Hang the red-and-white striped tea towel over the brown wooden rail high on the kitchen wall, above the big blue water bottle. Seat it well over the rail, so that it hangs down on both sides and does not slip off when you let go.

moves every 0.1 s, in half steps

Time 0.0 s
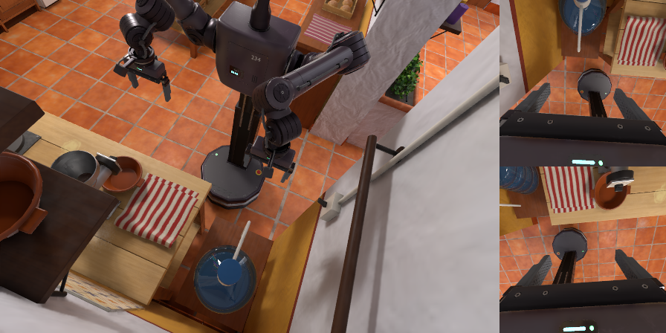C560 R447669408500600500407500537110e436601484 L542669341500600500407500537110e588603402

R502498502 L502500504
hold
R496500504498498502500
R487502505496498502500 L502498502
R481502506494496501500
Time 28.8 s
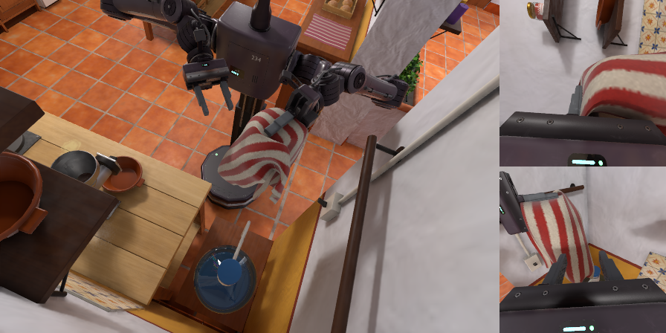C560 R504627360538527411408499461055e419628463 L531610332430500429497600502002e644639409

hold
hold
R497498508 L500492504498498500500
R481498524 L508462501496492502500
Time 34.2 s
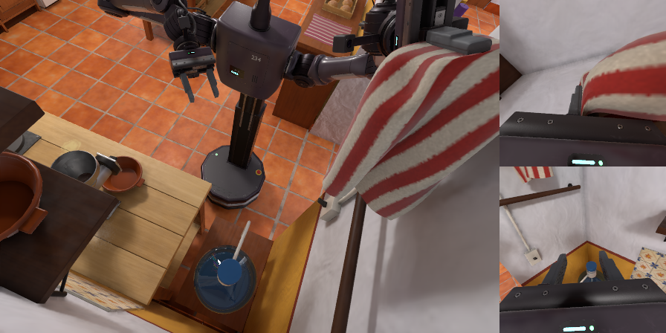C560 R495627369538526411408500461055e413633475 L568533304491455411538581455002e621610407

L549496457489480487500e487500489
L535516457497486492500
L518532460507492495500
L502546464512498497500
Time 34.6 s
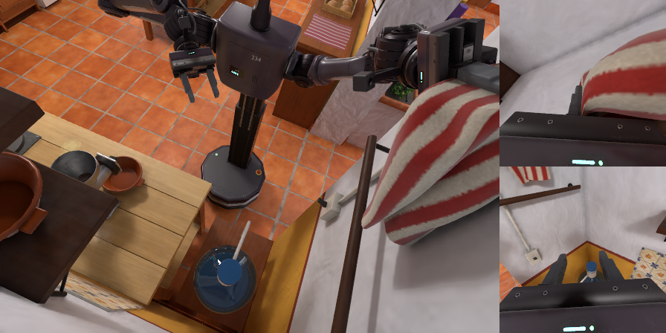C560 R495627369538526411408500461055e413633475 L576537293498454411548577458002e619611405

L491558469514500500500
L488566477514500500500
L490570483516500502500
L491572491516500504500e509512495
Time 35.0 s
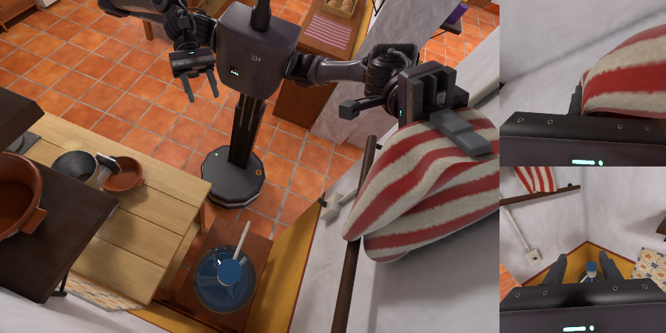C560 R495627369538526411408500461055e413633475 L574551286498464407548581467002e620614402

L490574499516502504500e512512497
L494574503515504506500e516518498
Re500498502 L491574505517506510500e517520496
L489574505519508514500
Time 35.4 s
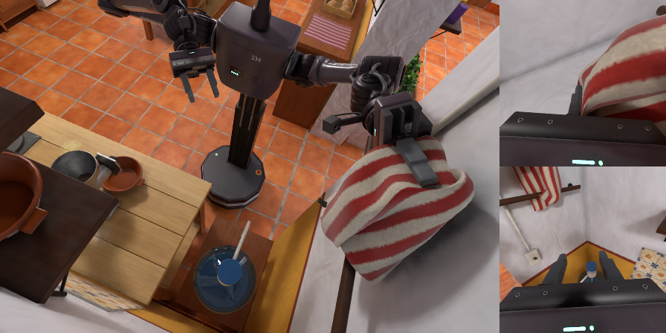C560 R495627370538526411408500460055e413633475 L572568286496475403543587476002e625618403

L487574507518512518500
L487572507518512520500
L487570507520510520500
L485564508520508516500
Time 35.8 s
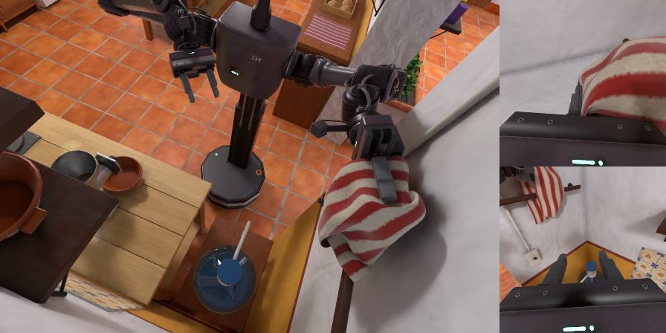C560 R495627369538526411408500461055e413633475 L570584286491488401528595486002e629624401

L485564508521506512500e500506496
L487560509521504506500e498502498
L489558509520504500500e496502496
L491554507520502498500
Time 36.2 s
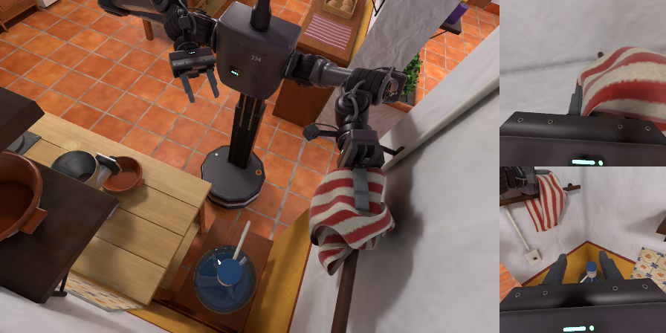C560 R495627369538526411408500461055e413633475 L567598287487503401523597500002e630626401

L493552505519502496500
L495544506511502487500
L498540504503502476500
L500536504501504472500
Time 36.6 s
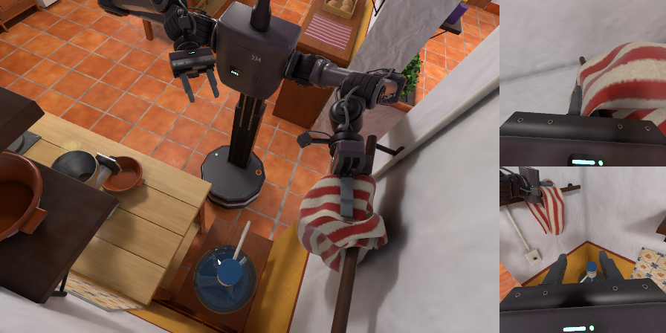C560 R495627369538526411408500461055e413633475 L566609288487512402532594508002e631627401

L502532504501504476500
L500516504500502486500
L500504504
hold
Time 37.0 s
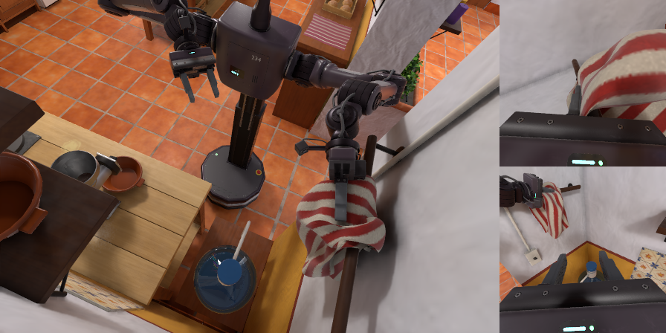C560 R495627369538526411408500461055e413633475 L567613287487514402543590507002e632628401

hold
hold
hold
hold
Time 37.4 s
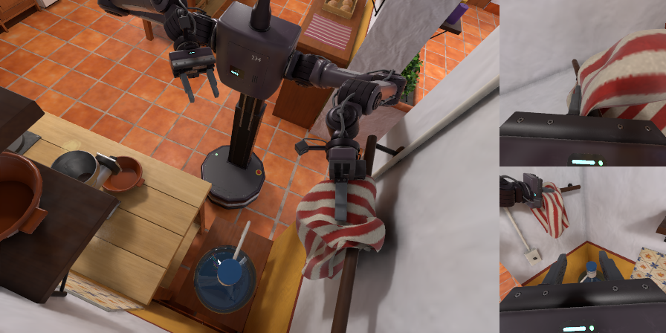C560 R495627369538526411408500461055e413633475 L567613288487514402543590507002e632628401

hold
hold
hold
hold
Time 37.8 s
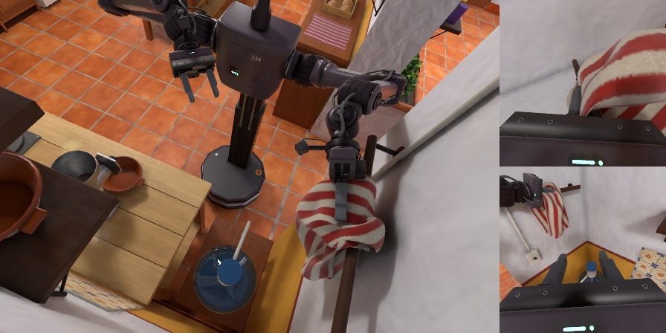C560 R495627369538526411408500461055e413633475 L567613288487514402543590507002e632628401

hold
hold
hold
hold
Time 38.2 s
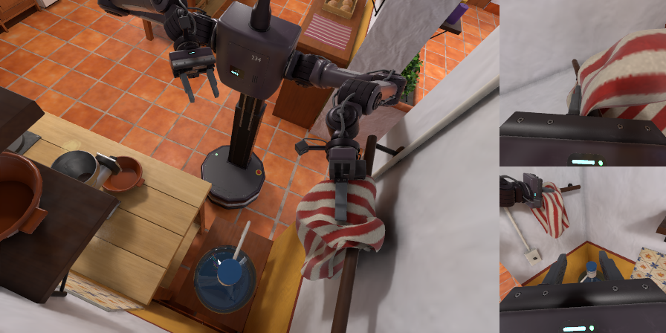C560 R495627369538526411408500461055e413633475 L567613288487514402543590507002e632628401

hold
hold
hold
hold
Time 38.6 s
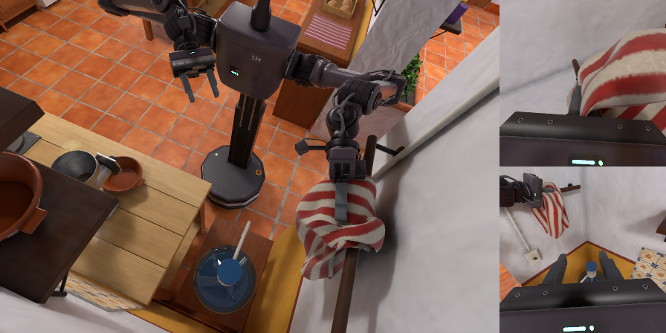C560 R495627369538526411408500461055e413633475 L567613288487514402543590507002e632628401

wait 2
L500498504500500500540
L500498504498500500540
L500498504498500500540
L500500504500500500540
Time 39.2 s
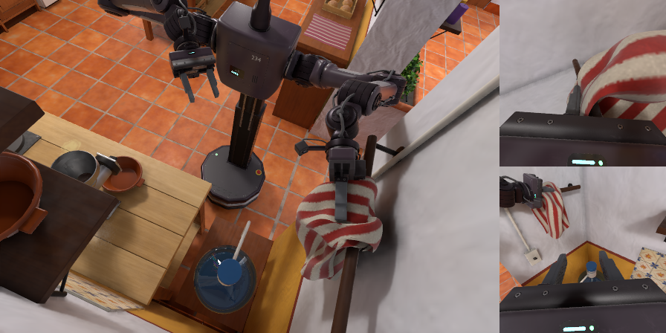C560 R495627369538526411408500461055e413633475 L567613288487513402543590506015e632628401

L500498504500500500540
L500498504500500500540
L500498504500500500540
L498498504500500500540
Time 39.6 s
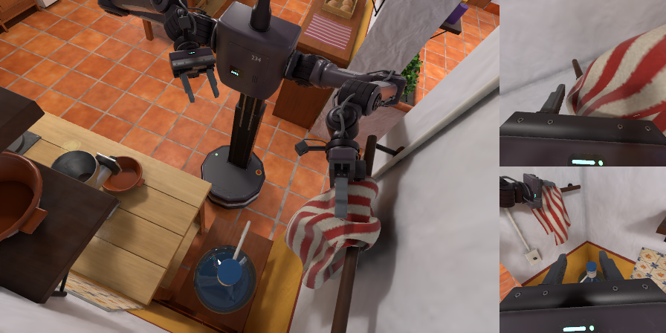C560 R495627369538526411408500461055e413633475 L567613287487514402543590507067e632628401

L498496504500500500531
hold
L499498506
hold
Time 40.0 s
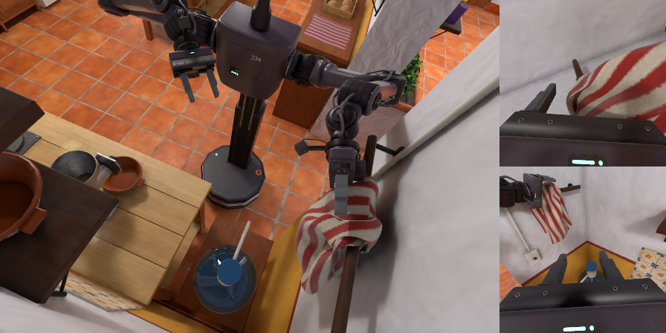C560 R495627369538526411408500461055e413633475 L566613288487514402543590507090e632628401

Le496516485
Le495532475
Le495534475
Le492532477
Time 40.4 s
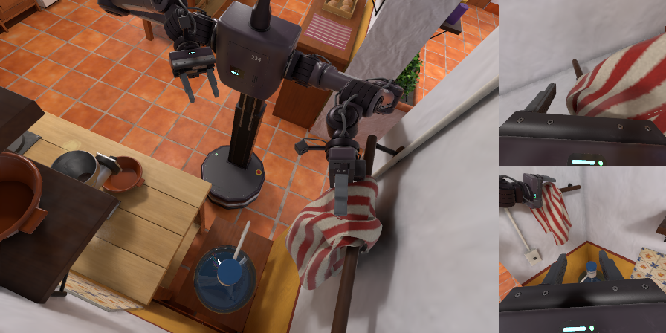C560 R495627369538526411408500461055e413633475 L566613288487514402543590507090e632634398

Le490532477
Le490530479
Le488528479
Le488532479
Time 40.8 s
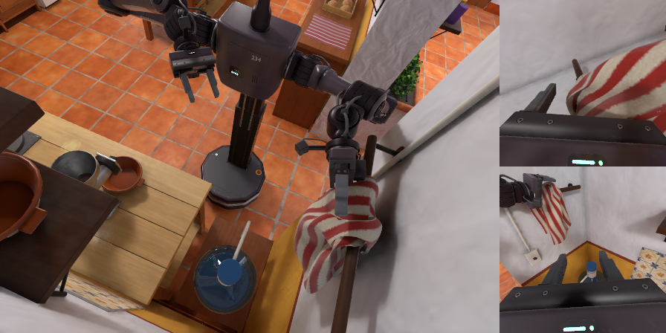C560 R495627369538526411408500461055e413633475 L567613288487514402543590507090e631641394

Le484536476
Le484534478
Le482534480
L498496504e480532480
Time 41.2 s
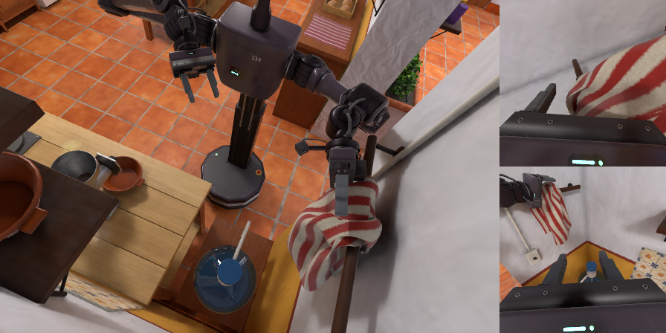C560 R495627369538526411408500461055e413633475 L567613288487514402543590507090e628648390

Le480532482
Le478534482
Le474536479
Le470538479
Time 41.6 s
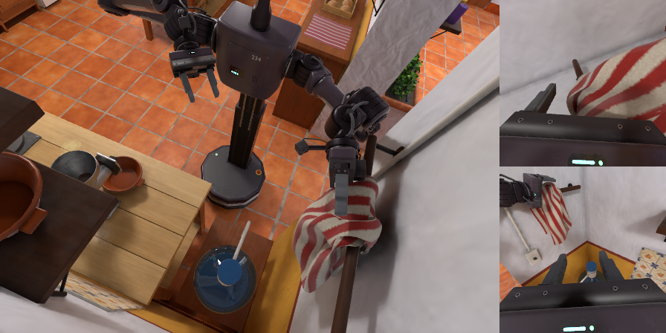C560 R495627370538526411408500461055e413633475 L566613288487514402543590507090e624655386

Le470536481
Le468536482
L500496504e460540482
Le460538484
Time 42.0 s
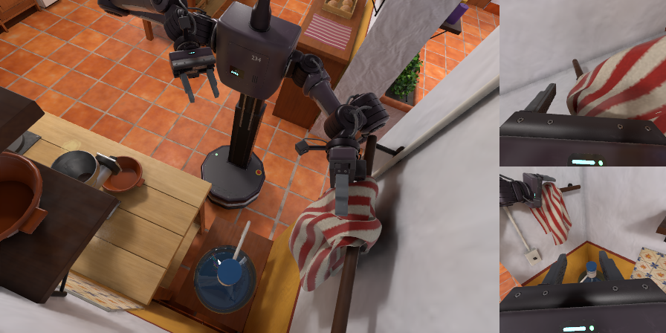C560 R495627369538526411408500461055e413633475 L567613287487514402543590507090e617664382

Le461536486
Le457536487
Le451536489
Le453536491
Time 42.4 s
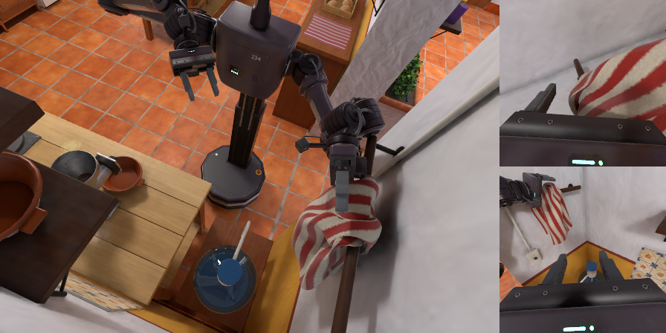C560 R495627371538526411408499461055e413633475 L566612289487514402543590506090e607672379

Le458534494
Le458532496
Le458530498
L505516490e462530500
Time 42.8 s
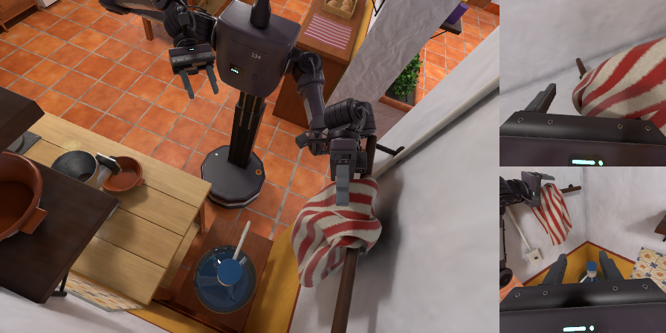C560 R494627372538526411408499461055e413633475 L566610291487512402543590505090e598678378

L513518511e464530502
L521518532e455528503
L527506549e443522502
L529498565
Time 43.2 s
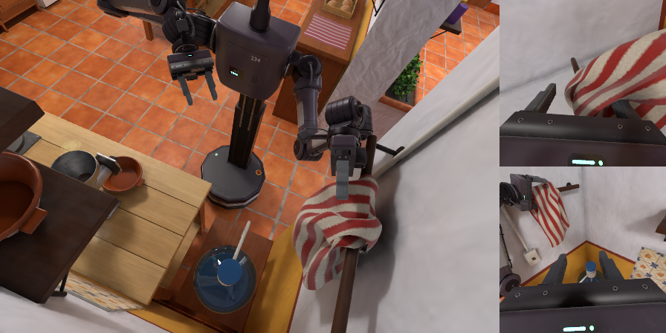C560 R494628367538527411408500461055e413633475 L570614297487514402543590507090e587684378

L527488581
R500492520 L523486589
L516490590e391484521
L511494588
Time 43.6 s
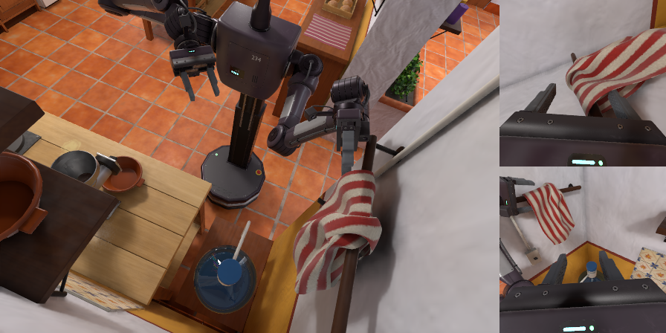C560 R495627370538526411408499461055e413633476 L574613315486514402543590506090e562682382

L511498586e416484531
L513500588e443500528
R506500501 L516500592500498500500e465510522
L514498592e482510516
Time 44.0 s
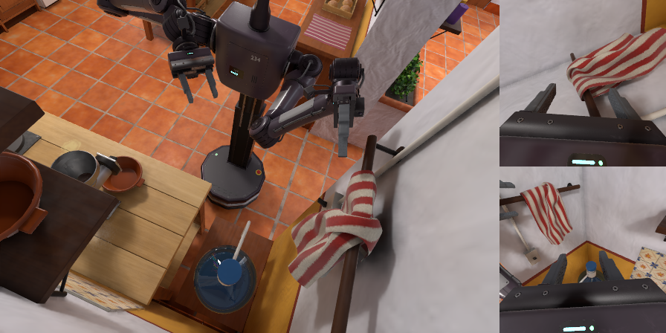C560 R494627369538526411408500460055e413633475 L576614333487514402543590507090e547680388

L512496576e495510508
L508496559e506512501
L507496549e519516494
L506498541e554536484
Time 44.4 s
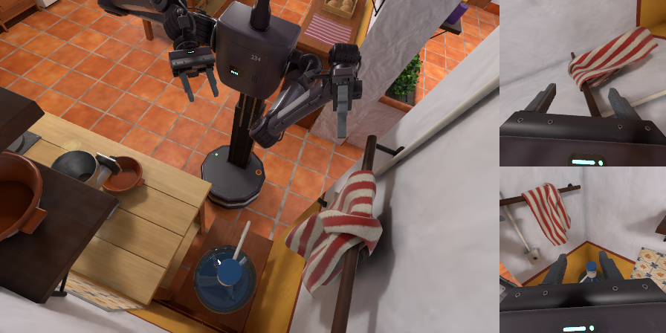C560 R494627370538526411408500461055e413633475 L577613346487514402543590507090e547682389

L503500525e552536485
Le523518494
hold
hold
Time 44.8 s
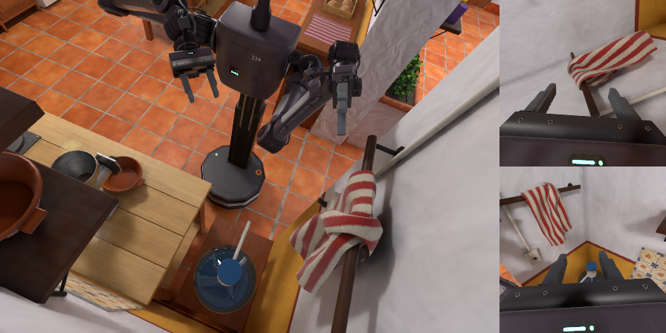C560 R495627369538526411408500461055e413633475 L578613347487514402543590507090e553686387

hold
hold
L504498502
hold
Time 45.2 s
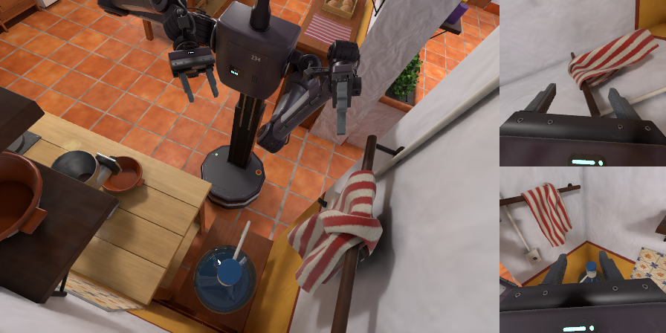C560 R494627370538526411408500461055e413633475 L578613348487514402543590507090e553686387

hold
L504500504
hold
hold
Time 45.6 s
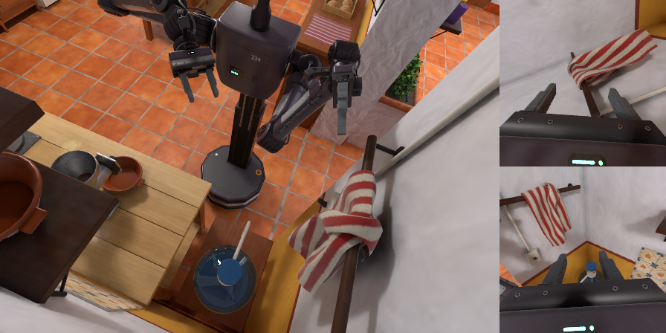C560 R495627370538526411408500461055e413633475 L578613348487514402543590507090e553686387

hold
hold
R502498502
hold
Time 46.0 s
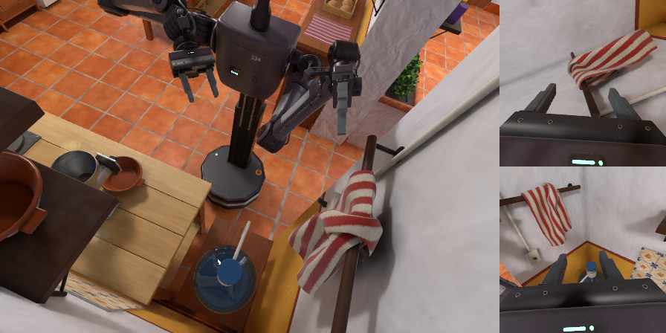C560 R494627370538526411408500461055e413633475 L578613348487514402543590507090e553686387

hold
hold
hold
hold
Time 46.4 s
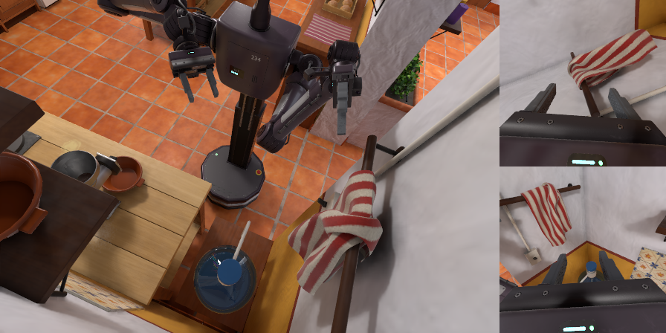C560 R494627370538526411408500461055e413633475 L578613348487514402543590507090e553686387

hold
hold
hold
hold
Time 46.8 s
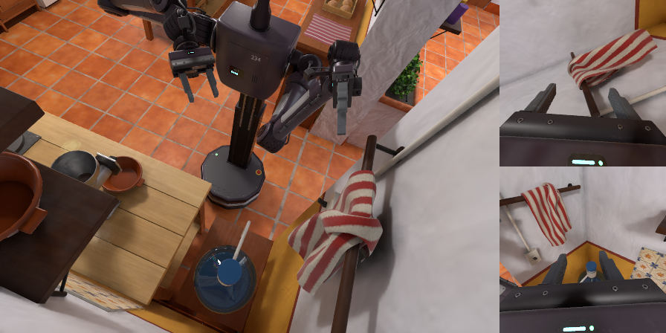C560 R494627370538526411408500461055e413633475 L578613348487514402543590507090e553686387

done
